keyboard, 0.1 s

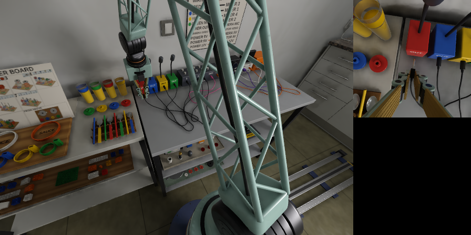R -204 545 692, -7 98 19, 93 -1 36, 12. Base. Head -22 47. Camera 607, 0 74 68, 100 0 0

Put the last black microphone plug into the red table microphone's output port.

> x12
